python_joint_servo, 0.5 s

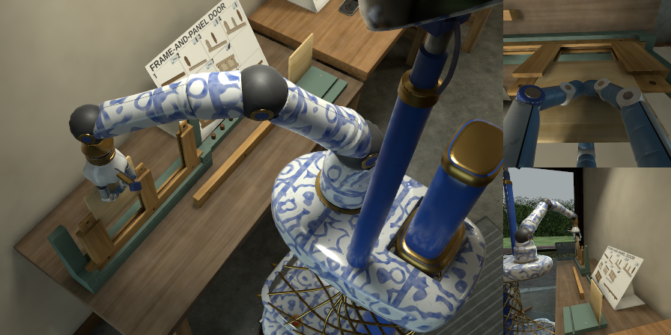R joints -62 38 -25 75 12 66 -24, 483 375 271, 7 0 -100, 48 88 3, 10, tips 0 -12 144, 6 -1 144, -19 9 147. Torso joints 579. Base. Camera -137 661 1242, 35 -45 -82, -79 -62 0
arm.servo_j([-1.077, 0.671, -0.428, 1.314, 0.205, 1.149, -0.413])
arm.gripper.move(0.010)
arm.move_thumb(0.000, -0.012, 0.144)
arm.move_index(0.006, -0.001, 0.144)
arm.move_middle(-0.019, 0.009, 0.147)
torso.move(0.579)
base.move(0.000, 0.000, 0.000)

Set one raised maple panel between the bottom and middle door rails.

arm.servo_j([-1.082, 0.748, -0.428, 1.409, 0.252, 0.985, -0.441])
arm.gripper.move(0.000)
arm.move_thumb(0.000, -0.005, 0.140)
arm.move_index(-0.009, 0.001, 0.137)
arm.move_middle(0.000, -0.002, 0.137)
